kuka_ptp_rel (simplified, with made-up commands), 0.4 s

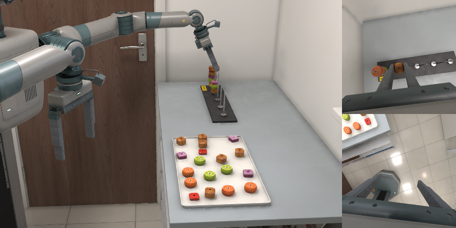R joints 107 44 -86 121 -72 97 -101, 486 -191 1075, 0 0 -100, 0 -100 0, 128. L joints 108 85 -106 58 -90 68 0, 519 897 975, 36 19 -91, 46 -89 0, 32. Torso joints 672. Base. Camera 1162 -1058 1644, -37 83 -41, 91 41 0

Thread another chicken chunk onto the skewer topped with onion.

L: PTP_REL {A1 -5.01, A2 -0.17, A3 -1.26, A4 -0.14, A5 3.14, A6 -5.33, A7 -0.14}
L: GRIP(45.7)
